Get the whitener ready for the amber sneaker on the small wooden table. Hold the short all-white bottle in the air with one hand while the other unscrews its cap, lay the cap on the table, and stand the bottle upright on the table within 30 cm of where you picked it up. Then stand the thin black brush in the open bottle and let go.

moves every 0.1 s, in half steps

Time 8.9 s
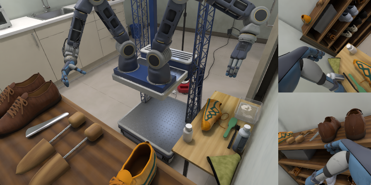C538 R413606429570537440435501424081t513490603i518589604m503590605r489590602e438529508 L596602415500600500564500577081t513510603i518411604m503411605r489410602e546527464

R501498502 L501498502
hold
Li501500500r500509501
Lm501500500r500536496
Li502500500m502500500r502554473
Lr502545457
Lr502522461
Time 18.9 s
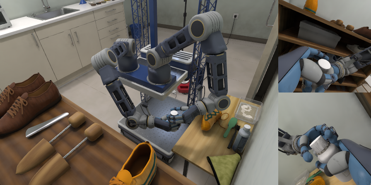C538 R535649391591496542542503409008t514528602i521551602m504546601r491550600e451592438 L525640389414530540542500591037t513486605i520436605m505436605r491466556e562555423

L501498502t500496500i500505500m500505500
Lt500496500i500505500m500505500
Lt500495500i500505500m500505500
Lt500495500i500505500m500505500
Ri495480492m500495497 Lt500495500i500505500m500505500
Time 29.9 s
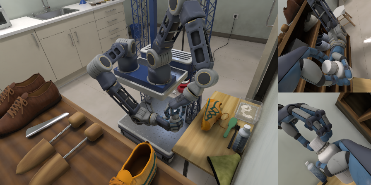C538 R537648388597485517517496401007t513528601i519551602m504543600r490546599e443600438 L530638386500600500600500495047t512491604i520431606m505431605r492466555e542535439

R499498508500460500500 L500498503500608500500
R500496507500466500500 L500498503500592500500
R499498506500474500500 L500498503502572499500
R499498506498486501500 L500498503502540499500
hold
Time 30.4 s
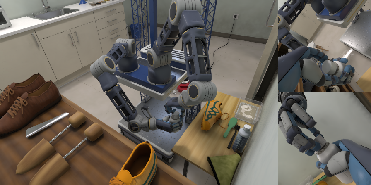C538 R536649390590486542542496409007t513528601i519551602m504543600r490546599e448600437 L529638386500600501570500429047t512491604i520431606m505431605r492466555e541542429

hold
R501498502500500500500
hold
Lt500495500i500504500m500505500
R500496503502500499500 L501498504498500501500
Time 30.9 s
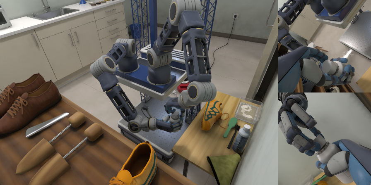C538 R536649390590486542542496409007t513528601i519551602m504543600r490546599e448600437 L529638386500600501570500429046t512490604i520431606m505431605r492466555e541542429

Lt500490500i500510500m500510500
Lt500494499i500503499m500503499
Lt502479495i499510498m500510497r500500498
R501498502 Lt500497500i500504500m500504500r500500501
Lt500497500i500502500m500502500r500500501
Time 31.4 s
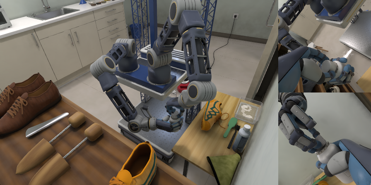C538 R536648390589485542542497409007t513528601i519551602m504543600r490546599e448600437 L529638386500600500570500429026t513479604i519440605m505441604r492466554e541541429

Lt502479494i499510498m500510497r500500499
R501496502500502500500 L500498503497496500500t505462482i498518494m499517492
R501498502500510500500 L500498503499474498500t505462481i498518494m499517492
R502498499500518500500 L500496503500446500500t504464483i498519494m499518493r500500498
R503498498500528500500 L500496503500416500500t503469487i499517495m500516494r500500498
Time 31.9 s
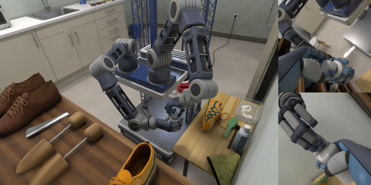C538 R536648390592485536536497407007t512528601i519551602m504543600r490546599e446600437 L530638386500600500582500443023t513477604i519442605m504442604r492466553e542540431

R503498498500536500500 L500496503500396500500t502474490i499514496m501514495r500500498
R503498498500540500500 L501496502498388501500t502480493i499510497m501510497r500500498
R502498496500540500500 L501496502498386501500t502487496i498506498m500506498r500500498
R502498496500540500500 L501496502500386500500t501496499i499502499m500502499r500500498
R502498496500540500500t505534482r501495498e508502497 L501496502500388500500t501501500i499500500m499500500r500500498
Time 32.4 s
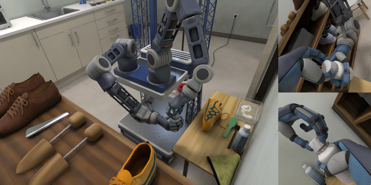C538 R537648387599484502502497400007t513528601i519551602m504543600r490546599e441601438 L529638386501600500592499539025t512479604i520442605m505441605r492466550e539531446

R502498496500540500500 L500494500498390501500t501498500m500501500r500499500
R500498497498538501500 L501494502497396500500t501492499i500503500m500504500
R499500498501532502500 L501496502500412500500t502482496i499508499m500508498
R500498497500526500500 L501496502500430500500t503474491i499512497m500512496r500499500
R502496499500518500500 L501490502500452500500t502476492r500499498
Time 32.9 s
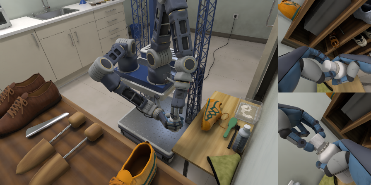C538 R537648385595485472471497404007t513528601i519551602m504543600r490546599e445603437 L530637386500600500530500595024t513479604i520442605m505442605r492465550e530526458

L501482502500476500500t501481494i499510497m500509496
L501474502t501485496i498508498m500508497
L501472502t501489497i499506499m500506498r500499498
L501476502t501491498i499505499m500505499
Lt501493498i499504499m500504499
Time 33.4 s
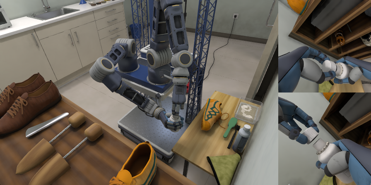C538 R537648385594485468467497405007t513528601i519551602m504543600r490546599e446603437 L530632387500600500520500598025t513479604i520441605m506442605r492464547e527524464

Lt500494499m500503499
Li499503500r500501501
Lt501490498i499505499m500505498
L507496500500496500500t501485496i499507498m500507497
L520492498500488500500t501486496m500506498
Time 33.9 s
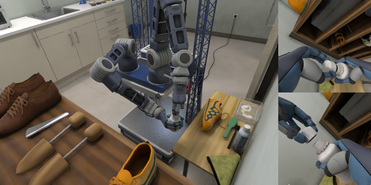C538 R537648385594485468467497405007t513528601i519551602m504543600r490546599e446603437 L530631386500600500519499598025t513480604i520442605m506442605r492464548e527524464

L537490494500476500500t501487497i499505499r500499499
L555494491498468501500t501486496i499506499
L561508489498470501500t501484496i499507499m499507498
L552528491500482500500i499508498
L545542491499490498500t501485496e518514449
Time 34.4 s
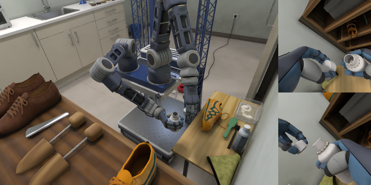C538 R537648385594485468468497405007t513528601i519551602m504543600r490546599e446603437 L543633384500600500497500600024t513479604i520441606m505442605r492463547e530525461

R501500502 L543550492499494498500t501487497i499507498e512518438
R508508501498494501500 L554566489499494498500t500488497m501506498
R516516501498490501500 L565582489500492500500t500489497i499506499
R524524503500484500500 L570592488500492500500
R528528502500480500500 L568594486499494498500
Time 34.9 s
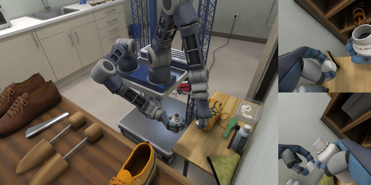C538 R540652385596485475474497403007t513528601i519551602m504543600r490546599e447606436 L558652381500600500490500600025t513479604i519442605m505442605r492463547e537534438

R531532503501480502500 L567596487499494498500
R531532503501480502500 L562594488500492500500
R531532503501478502500t506534482 L558590489500492500500e530584418
R529532504501478502500 L554584489500494500500e517586423
R529532504498480501500 L543570492499496498500
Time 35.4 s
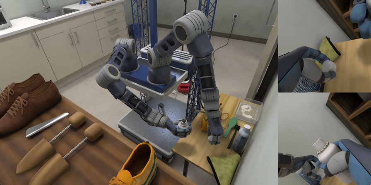C538 R548661386599486494493498400007t513528601i519551602m504543600r490546599e452613435 L574677377500600500485500599025t513479604i519442606m506442605r492463547e545556415

R531532503498480501500 L529556497499496498500
R527532503501482502500 L516546499
R522530504501486502500 L506538501
R515530504500492500500 L501528502
R511530505500494500500 L500520503
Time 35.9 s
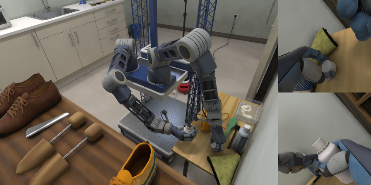C538 R555670387599486508508498400007t514528601i519551602m504543600r490546599e459620434 L578690376501600500483500599025t513479604i519442606m506442605r492463547e547568407

R506530505 Le496514491
R506530508 Lt501491498i500504499m500504499
R505526507 Lt500497500i500501500m500501500
R503520505 Lt500501500i500499500m500499500
R501514502 Lt500503500i499496500m500497500
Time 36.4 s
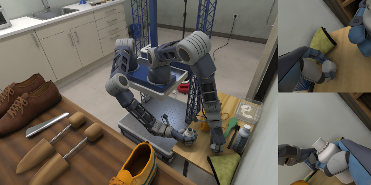C538 R556678388599486509509498400007t514528601i519551602m504543600r490546599e461626435 L578691376501600500483500599027t513481605i520441606m506441605r492463547e547569405

R500512503 L498496501t500505500i500494500m500494500
L500482500t500509500i500492500m500491500r500501504
Rt503525489i498485495r500497499 L501468502t500495500i501506500m500505500r500503509
Rt501508498i499496499m500499500r500499500 L505462507501496502500t500494500i500506500m500505500
Rt500499500i500501500m500501500r500501500 L513464515502490503500i500509500m500511500
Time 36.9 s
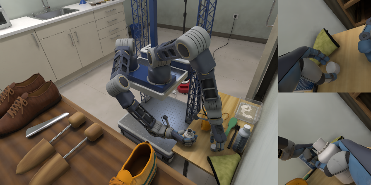C538 R556679388599486509509498400008t513527602i518552602m504543600r490546599e462628435 L579686377500600500482500598029t513482605i520440606m506440606r492466554e546565408

Rt500498500i501503500m500504500r500504500 L533474530505474504500t500495500i500506500
Rt500497500i501505501m500507501r500506500 L549486546508460504500t500499500i500502500m500501500
Rt500482502i501522503m500523504r500521502 L565494557510452503500t501487497i499507498m499505498r500500499e520490515
Rt500470501i500535501m500533504r500529503 L575498558508448501500t500498499i500502499m500501499r500499500e526498513
Rt500473501i499524501m500527503r500521503 L582502550502450499500t501490497i499507498m500507498r500500499e526508506
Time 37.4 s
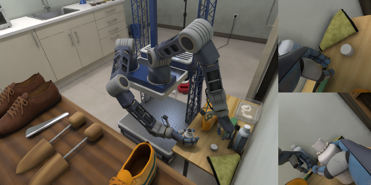C538 R556679388599487509509498400048t513509604i519574606m504564604r490565602e462628435 L592683389496600506449493586012t513472603i519448605m505447604r492466555e550561413

Rt499487500i499508499m500517501r500516500 L583504542497456495500t501484494i499509497m500509496r500500497e526518499
Rt499498500i499497500 L580502534494464495500t500498500i500501500m500501500r500501500e518524490
Rr499506499 L570502524493470493500t499508503i501494502m500495502r500500501e506530481
L550502516495478493500e500526483
L532500511497486495500
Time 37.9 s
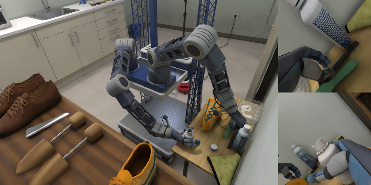C538 R556679388599487509509498400072t512497604i518582605m503581605r489582602e462628435 L611684396499600501424499566012t513472604i520447605m505447605r492466555e554566410

L516498506
hold
hold
R497498502t500499500i500501500m500502500r500501500 L498500501
R483498500t500498500i500502500r500502500 L500510500500498500500
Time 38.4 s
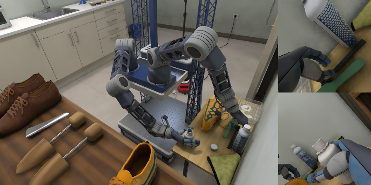C538 R556679388599487509509498400074t512496604i518583605m503582605r489582602e462628435 L613685397500600500423500563016t513475605i520446605m505446605r492466555e555567410

R466498500m500502500 L502522499
R446498499 L500528497
R434498500 L500526500
R427496500500502500500 L498524501498500501500
R426492503500504503500 L501520502
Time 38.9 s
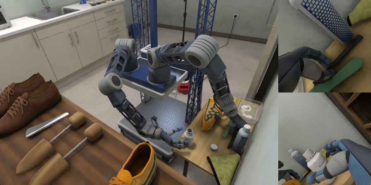C538 R540679387599487508508498400076t512495604i518584605m503583605r489584602e452625436 L613692396500600500422500563016t513475605i520446605m505446605r492466555e556574406

R418486511500510507500 L501510502
R409480520502516510500 Lt500494500i500505500m500505500
R397472528503522515500
R393468531504526517500 Li500506500m500505500
R389466534504528519500e429422535 Lt500492499i500506500m500505500
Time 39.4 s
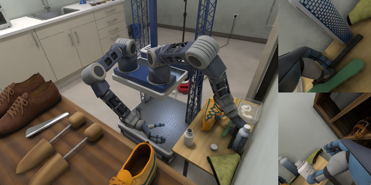C538 R513674393599499489489501401076t512495604i518584605m503583605r489584602e432611441 L613692396500600500422500563009t513473605i520451606m505451605r492466555e556575406

R390466535504526519500 Lt500493499i500506500m500505500
R390464535504526519500 Lt500498499i500501499m500505500
R391466532504526517500 Lt500491497i499504498m500502498
R401468530503526515500 Lt501485495i498506497m499504497r500500498
R415474525503522515500 Lt502479492i498509497m499506496
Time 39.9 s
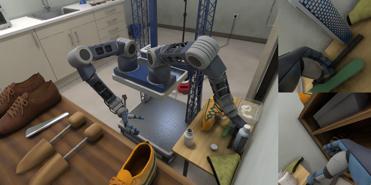C538 R485666400593516466465500406076t512495604i518584605m503583605r489584602e417591453 L613692396500600500422500563006t513471605i520453605m505453605r492466554e556575406

R439480521502516510500e485456528 Lt502480493r500500497
R460486513500510507500
R482492505 Lr500500498
R494496502 Lm500507496r500500498
hold
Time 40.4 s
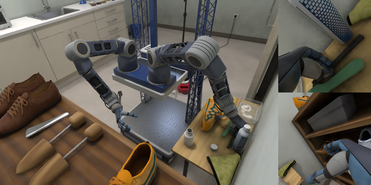C538 R477664402589520460460499409076t512495604i518584605m503583605r489584602e414584457 L613692396500600500422500563005t513471605i520454606m505453605r492466551e556575406

R501498502 Li498509496r500500498
L498502501
L497488502r500499498
L495470503500502500500e496470515
L495450503502506499500e492452523
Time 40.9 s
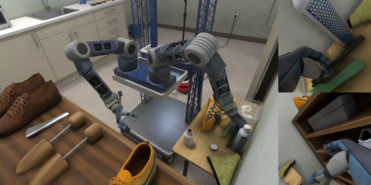C538 R478664402590520460460499408076t512495604i518584605m503583605r489584602e414584457 L613688396500600500423500564005t512470605i520453605m506453605r492465548e555573407

L491438501502508496500r500499498e482442527
L479430495505508494500
L465424488510510490500e426442513
L452410480514514485500e390444506
L443400474518516480500e370442513
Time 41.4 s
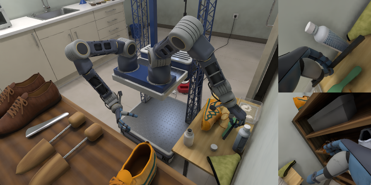C538 R478664402590520460460499408076t512495604i518584605m503583605r489584602e414584457 L604668393510599508430501571005t512470605i520453605m506453605r492464547e540557412

L437396473521516478500e364446525
L436400474523514477500e367454537
L430414476527510472500e360476534
L422428479531506464500
L414444482536502458500
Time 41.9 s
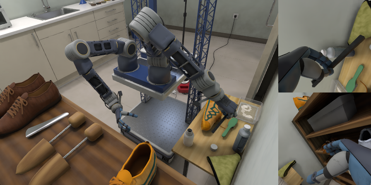C538 R478664402590520460460499408076t512495604i518584605m503583605r489584602e414584457 L587645387537588530437500578005t512470605i520453605m506453605r492464547e503548419

L410454483540500452500e354542522
L405460483540498450500e374548525
L406464488541498447500
L409476493541496447500
L414490496542496449500
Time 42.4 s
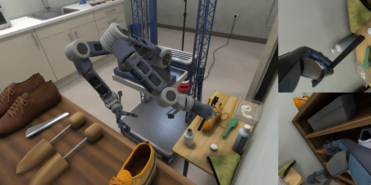C538 R478664402590520460460499408076t512495604i518584605m503583605r489584602e414584457 L563635384568547557436501576005t512470605i520453605m506453605r492464547e471561425

L422504503542496451500t504482493r500499500e430586498
L430512508539496455500e436592496
L444514507532494463500e452584494
L459514507525496470500e469566495
L475516506516498481500e484546494
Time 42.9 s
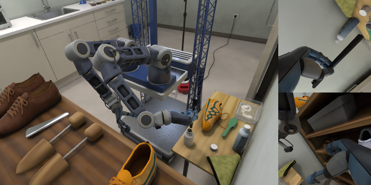C538 R478664402590520460460499408076t512495604i518584605m503583605r489584602e414584457 L548637386575502567433500575005t513470605i520453606m506453605r492463547e457582424

L488516504e492528496
L500512503502498499500
L501504502
L501498502500500500500
hold
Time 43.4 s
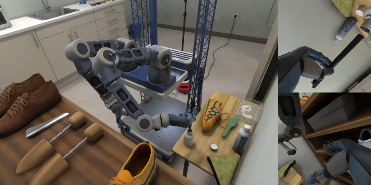C538 R478664402590520460460499408076t512495604i518584605m503583605r489584602e414584457 L547639386574500567433500574005t513470605i520453606m506453605r492463547e456586424

hold
L502504499
L501510494
L502508496
hold
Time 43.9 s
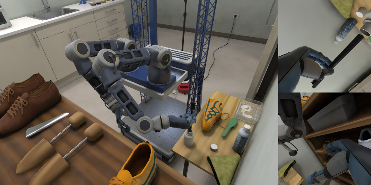C538 R478664402590520460460499408076t512495604i518584605m503583605r489584602e414584457 L547640385574500567433500574005t513470605i520453606m506453605r492463547e456587423

L501500502
hold
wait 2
L500502503
L500506503
L500508503
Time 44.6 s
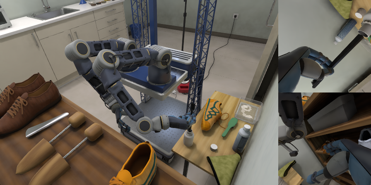C538 R478664402590520460460499408076t512495604i518584605m503583605r489584602e414584457 L547642385574500567433500574005t513470605i520453606m506453605r492463547e456587423

L501506502
L501508502
L501510502
L501512502
L501512502t502482493m499507497
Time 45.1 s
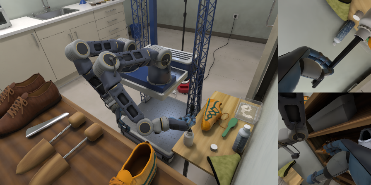C538 R478664402590520460460499408076t512495604i518584605m503583605r489584602e414584457 L547644385574500567433500574005t513470605i520453606m506453605r492463547e456589422

L501508502
hold
hold
hold
L503508500
L503520500
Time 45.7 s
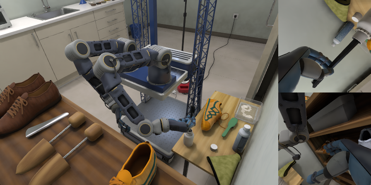C538 R478664402590520460460499408076t512495604i518584605m503583605r489584602e414584457 L547647385574500567433500574005t513470605i520453606m505453605r492463547e456591421

L503532500e497530492
L501540502e495536493
L502546503
L502548503e507528485
L502546503e515520480
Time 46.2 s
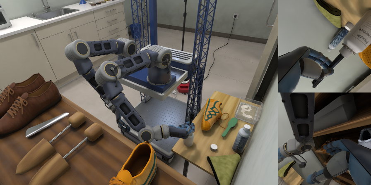C538 R478664402590520460460499408076t512495604i518584605m503583605r489584602e414584457 L547658385574500567433500574005t513470605i520453606m505453605r492463547e456599418

L501542502
L501534502
L501522502
L501512502
hold
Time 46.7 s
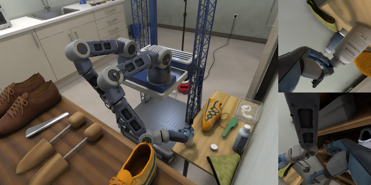C538 R478664402590520460460499408076t512495604i518584605m503583605r489584602e414584457 L547665385574500567433500574005t513470605i520453606m505453605r492463547e458604415

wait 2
Lt501491497i499505498m500504498
Lt501500500i500501500m500501500
Lt500502500i500498500m500498500
Lt500504500i500496500m500495500
Lt500507500i500491500m500491500r500501502
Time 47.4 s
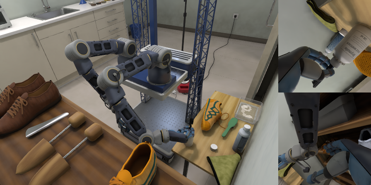C538 R478664402590520460460499408076t512495604i518584605m503583605r489584602e414584457 L548665386574500567433500574011t513474605i521450606m505450605r492463547e458604415

Lr500501504
Lt500503500i499495500r500501504
Lm500499500r500501505
Lr500501504
Lr500501504
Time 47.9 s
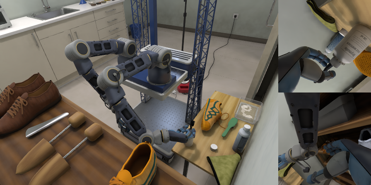C538 R478664402590520460460499408076t512495604i518584605m503583605r489584602e414584457 L548665386574500567433500574022t513478605i520444606m505444605r492465553e458604415

L492496496t500510500i500489500m500489500
L481492484t500514500i500486500m500485500
L473482475498502504500
L468470471495502506500m500494500
L470448475489504512500e495442518
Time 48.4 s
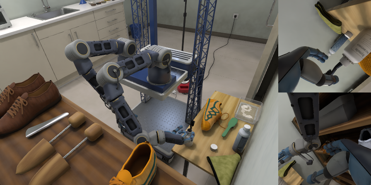C538 R478664402590520460460499408076t512495604i518584605m503583605r489584602e414584457 L542662381575503566434500575048t513491605i520430606m505430605r492466555e459599416

L477422482482506523500e499406530
L482410488478506528500e506384540
L489416491480506527500e513390542
L491436494483506521500
L495454496488504514500
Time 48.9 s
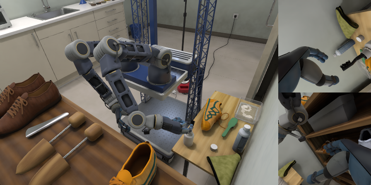C538 R478664402590520460460499408076t512495604i518584605m503583605r489584602e414584457 L538642377574531559438499578050t513492605i520430606m505430605r492466555e460574425

L497472500493502507500
L500488500
L501496502498500501500
hold
hold
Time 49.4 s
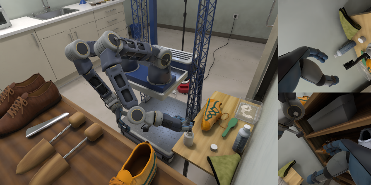C538 R478664402590520460460499408076t512495604i518584605m503583605r489584602e414584457 L537640376574535558438500579050t513492605i520430606m505430605r492466555e462569427

hold
hold
hold
hold
hold
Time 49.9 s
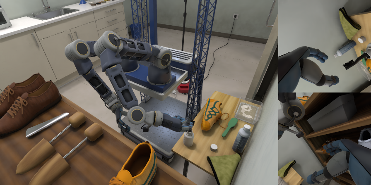C538 R478664402590520460460499408076t512495604i518584605m503583605r489584602e414584457 L537640376574534558438500579050t513492605i520430606m505430605r492466555e462569427

done
